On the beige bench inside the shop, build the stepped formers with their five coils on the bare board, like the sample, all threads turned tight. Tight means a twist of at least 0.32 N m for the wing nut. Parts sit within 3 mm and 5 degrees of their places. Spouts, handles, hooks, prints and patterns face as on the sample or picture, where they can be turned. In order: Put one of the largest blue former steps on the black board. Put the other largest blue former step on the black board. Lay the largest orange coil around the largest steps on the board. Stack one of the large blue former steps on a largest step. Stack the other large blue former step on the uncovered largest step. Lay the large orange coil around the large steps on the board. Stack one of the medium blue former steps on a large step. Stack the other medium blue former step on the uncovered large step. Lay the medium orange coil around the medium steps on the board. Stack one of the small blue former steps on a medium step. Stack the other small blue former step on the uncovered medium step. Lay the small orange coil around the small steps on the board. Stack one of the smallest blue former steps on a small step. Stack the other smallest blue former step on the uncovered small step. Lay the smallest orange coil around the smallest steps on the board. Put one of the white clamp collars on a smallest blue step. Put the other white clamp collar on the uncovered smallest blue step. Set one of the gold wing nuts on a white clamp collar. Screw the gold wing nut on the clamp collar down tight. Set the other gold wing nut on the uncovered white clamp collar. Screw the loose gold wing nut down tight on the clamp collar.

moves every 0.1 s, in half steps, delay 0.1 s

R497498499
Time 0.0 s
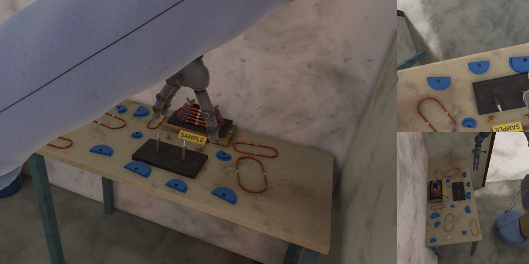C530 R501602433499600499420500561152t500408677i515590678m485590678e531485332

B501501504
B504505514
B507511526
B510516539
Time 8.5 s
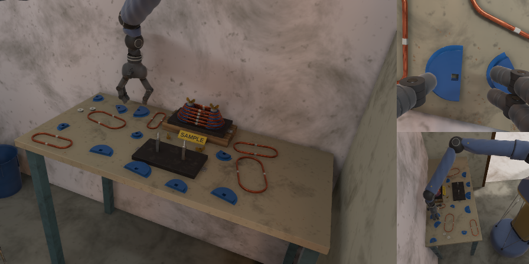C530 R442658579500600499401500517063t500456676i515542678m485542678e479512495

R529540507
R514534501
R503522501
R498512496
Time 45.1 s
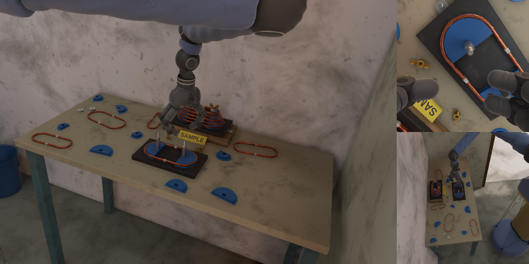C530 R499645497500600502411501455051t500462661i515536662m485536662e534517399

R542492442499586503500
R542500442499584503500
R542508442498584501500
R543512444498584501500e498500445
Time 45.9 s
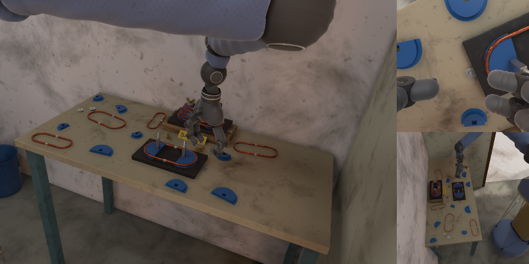C530 R520646471500600501440499580051t500462661i515536662m485536662e534515372

R541522444498586501500
R542524446500586500500
R539528445500584500500
R535532447500582500500
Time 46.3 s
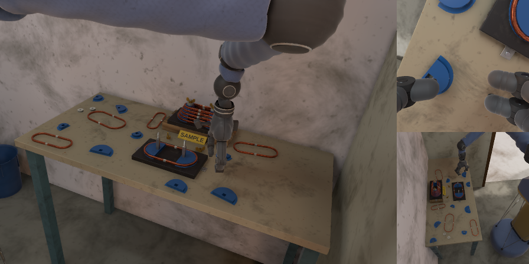C530 R530651459500600500502500600051t500462661i515536662m485536662e533513363

R533540455500570500500
R526544464500552500500
R516536478502530499500
R505526488
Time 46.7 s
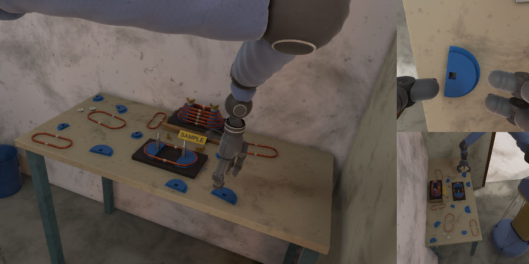C530 R537661449500600499552501585051t500462661i515536662m485536662e533512360

R499510494
Re497530490
Re497528490
hold
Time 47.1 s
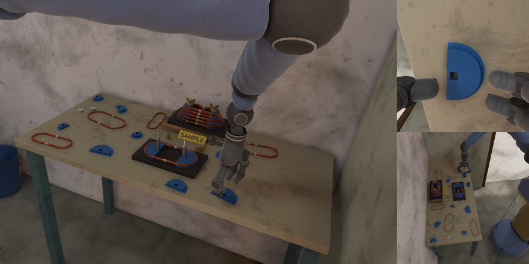C530 R538664447500600500556500583051t500462661i515536662m485536662e533512360

R497500499
R497510499
R496522497
R496530497
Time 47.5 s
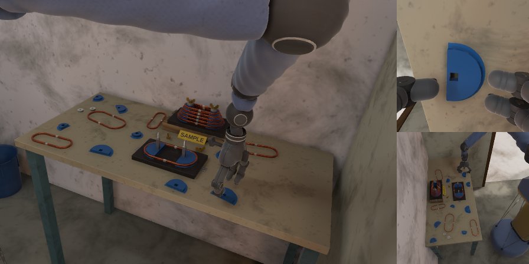C530 R538666447500600500556500583051t500462661i515536662m485536662e533512361

R496532497
R496526497
R498516496
hold
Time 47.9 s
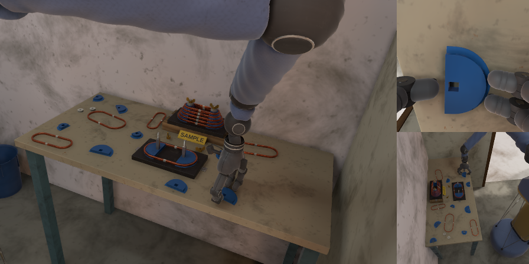C530 R538673447500600500556500583051t500462661i515536662m485536662e533514366

R496500497i500500501
hold
Rm500500501
Rt500505498i500496499m500496499
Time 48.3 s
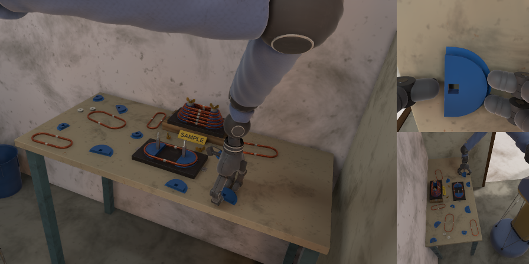C530 R538674447500600500556499583051t500462661i515536662m485536662e533514366

Rt500506498i500495499m500495499
Ri500495498
Ri500496499m500496499
Rt500498500i500498499m500498499
Rt500502499i500496498m500496498
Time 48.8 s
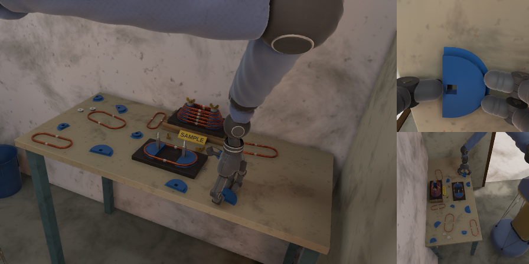C530 R538674447500600500556500583042t500467659i515532660m485532660e533514366

Rt500506498i500494498m500494498
Rt500507498i500494498m500494498
R499492498t500509496i500492498m500492498
R497478499
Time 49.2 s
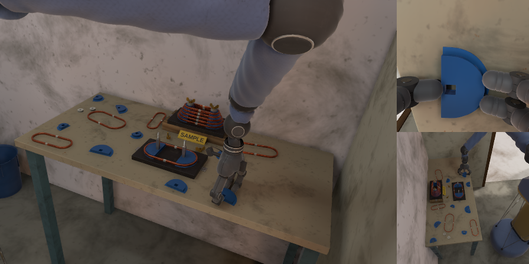C530 R538674447500600500556500583041t500467659i515530660m485530660e534514366

R496458502500496500500t500509496
R489430508500482500500
R478408518500464500500
R461406541500444500500e500500496
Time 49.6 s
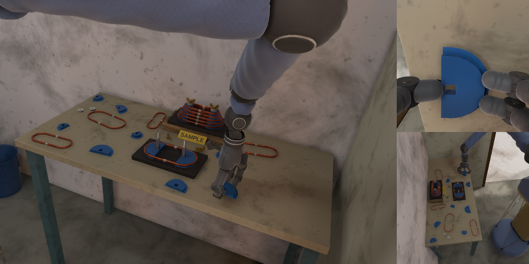C530 R537665448500600500550500586040t500467658i515530660m485530660e533512362

R442414562499428498500e503510523
R428432581497420499500e508514554
R418452589497420499500
R412470594498420501500
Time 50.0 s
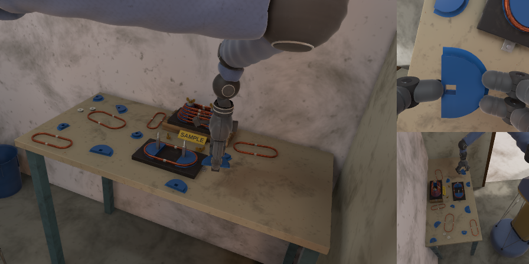C530 R526648461500600501502499600040t500467658i515530660m485530660e533512364

R410480595498420501500
R410484595500420500500
R410486595500420500500
R414490591500424500500
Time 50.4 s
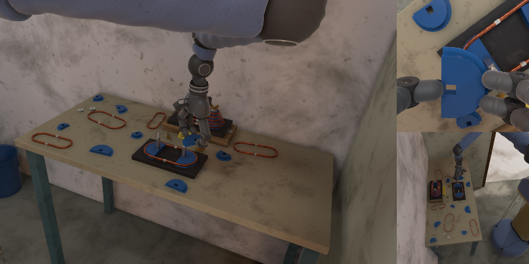C530 R507643482500600500444500583040t500467658i515530660m485530660e535517386

R419492586502430499500
R433498570502448499500e487508591
R448504555500466500500e486508575
R467508536500482500500e489512549
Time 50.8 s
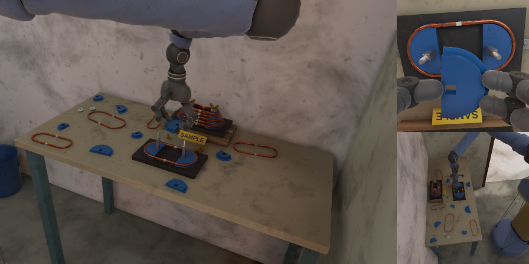C530 R490643500500600500410500544040t500467658i515530660m485530660e532520409

R479514516e493512526
R491508505e499502507
hold
hold
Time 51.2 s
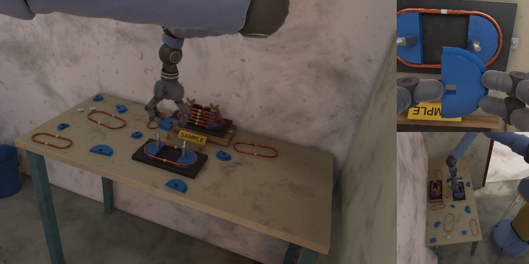C530 R485645506500600499407500537040t500467658i515530660m485530660e530522416

hold
hold
hold
R480498488
R465502478
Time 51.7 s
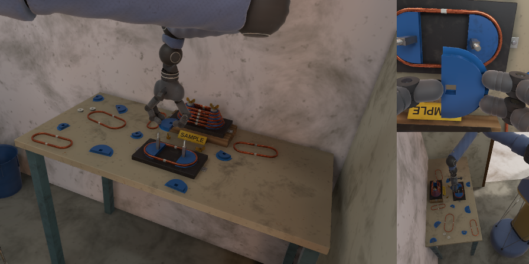C530 R485645506500600500407500537040t500467658i515530660m485530660e530522416

R455506470
R451512467
R463522477
R481530490
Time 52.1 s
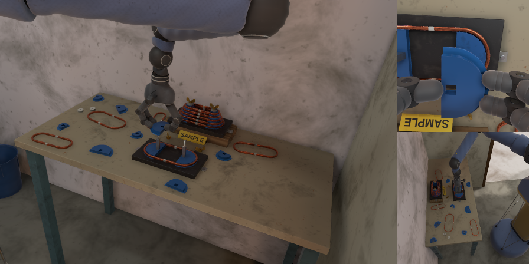C530 R476647500500600500407500537040t500467658i515530660m485530660e530523416

R494530497
R499528498
R499530498
R498532496
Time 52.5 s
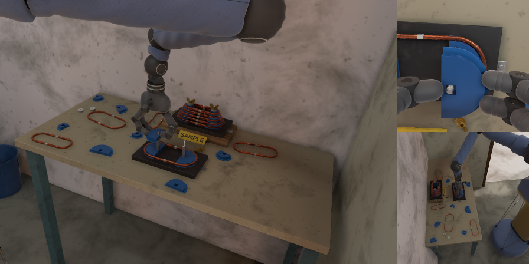C530 R474655499500600499407500537040t500467658i515530660m485530660e530525418

R497540499
R497546499
R499536498
R501520497
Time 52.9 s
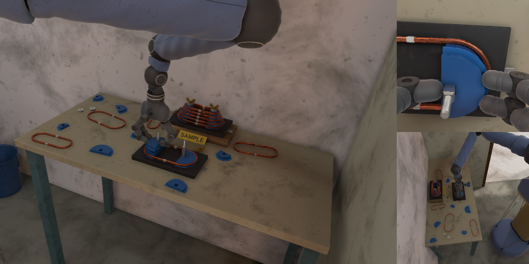C530 R474664499500600499407500537040t500467658i515530660m485530660e529529421

R499506498
R499500498
hold
hold
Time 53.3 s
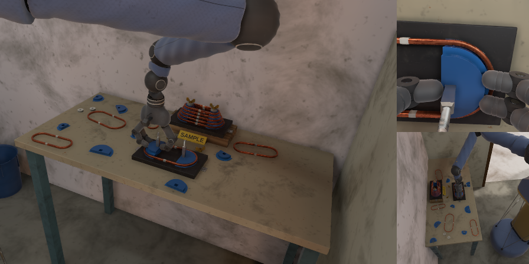C530 R474667499500600500407500537040t500467658i515530660m485530660e529530421

R499498498t500504498i500496499m500496499
Rt500501500i500499500m500499500
R499496498t500499500i500501500m500501500
R499490498t500497500i500503500m500503500
R499468498t500496501i500504500m500504500
R499444498i500504502m500504502
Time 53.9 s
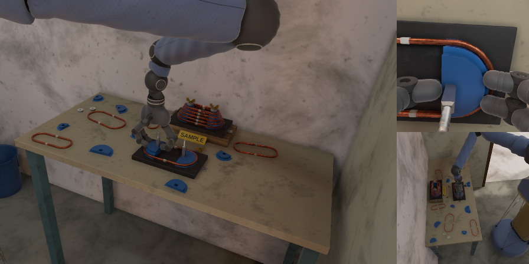C530 R474666499500600500407500537044t500465658i515531660m485532660e529530421

R498432496t500498502e507476483
R496434497i500502502m500502502e506476486
R497458499e502488495
Re499496503
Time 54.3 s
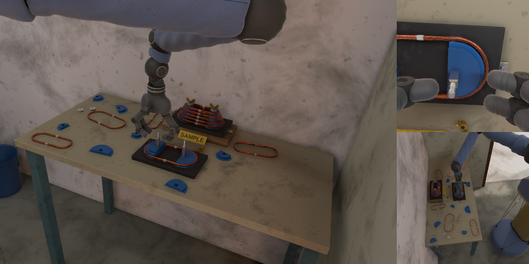C530 R474654499500600500407500537051t500462660i515535662m485536662e530525417

hold
hold
Rt500500501i500501501
Rt500494506i500507506m500507506
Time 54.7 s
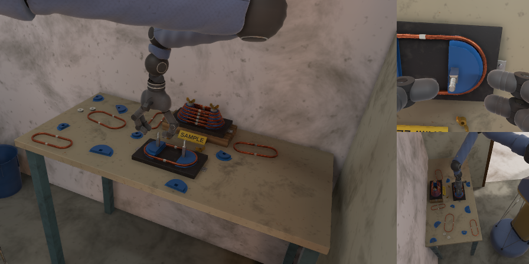C530 R474652499500600500407500537051t500462660i515536662m485536662e530524417

Rt500478515i500524515m500524515
Rt500464517i500536516m500536516
Rt500459509i500539509m500540509
Rt500473502
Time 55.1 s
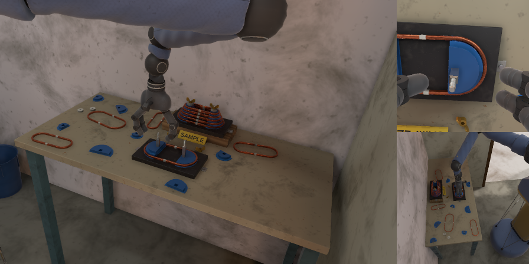C530 R474652499500600500407500537082t500447672i515553674m485552674e530524417

Rt500484498i500514499m500513499
Rt500492498i500509499m500508499
Rt500495499
hold
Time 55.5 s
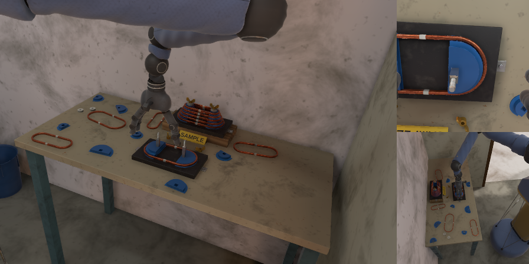C530 R474652499500600500407500537152t500410677i515588679m485587679e530524417

R497494499t500505500i500496500m500496500
R496480497t500512500i500487500m500488500
R492464498t500511500m500489500
R473456496t500510499i500490499m500490499
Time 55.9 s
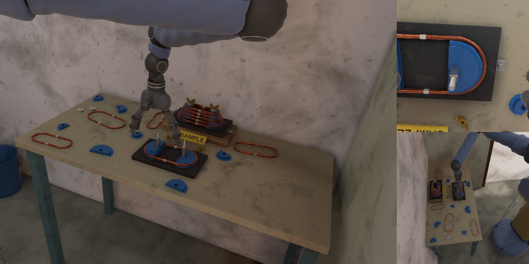C530 R474651499500600500407500537148t500414677i515585679m485585679e530524417

R447458494t500507499i500490499m500490499
R415474493t500506500i500489500m500489500
R390492493500498500500t500506500i500488500m500488500
R378510492500494500500t500507500i500488500m500488500e473522578
